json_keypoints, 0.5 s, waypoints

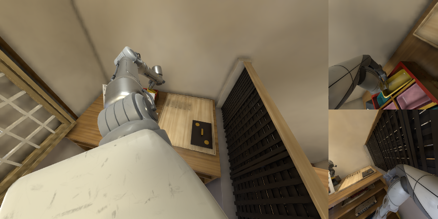R 138 -165 125, 0 85 -52, 99 8 14, 104, tips 9 -10 133, 25 112 135, 6 113 135, -11 113 131. L 331 894 119, -54 9 -84, -53 -81 25, 0, tips 17 -42 134, 25 -57 134, 6 -56 132, -11 -43 71. Base. Head 64 48. Camera 85 73 764, 29 60 -75, 90 -43 0
{"right": {"points": [137.9, -267.2, 187.5, 77.4, -169.9, 116.0, 199.4, -159.8, 133.6], "thumb": [8.8, -10.0, 133.1], "index": [24.9, 112.3, 134.9], "middle": [6.5, 112.7, 135.3], "ring": [-11.4, 113.1, 131.3]}, "left": {"points": [395.4, 883.5, 219.4, 325.9, 885.6, 121.1, 336.4, 901.9, 116.0], "thumb": [17.1, -42.0, 134.3], "index": [24.7, -56.6, 133.6], "middle": [5.8, -55.9, 132.3], "ring": [-10.6, -43.3, 71.0]}, "base": [0.0, 0.0, 0.000], "head": [1.122, 0.844]}

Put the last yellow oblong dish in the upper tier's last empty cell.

{"right": {"points": [138.0, -266.3, 187.8, 77.4, -169.1, 116.3, 199.4, -158.9, 133.8], "thumb": [8.8, -9.9, 133.1], "index": [24.9, 112.2, 134.9], "middle": [6.5, 112.7, 135.4], "ring": [-11.4, 113.0, 131.4]}, "left": {"points": [395.2, 883.6, 216.8, 324.1, 883.3, 119.3, 337.6, 904.1, 112.7], "thumb": [16.0, -37.5, 133.5], "index": [23.1, -59.5, 133.2], "middle": [5.8, -59.9, 132.4]}, "base": [0.1, 0.2, 0.000]}
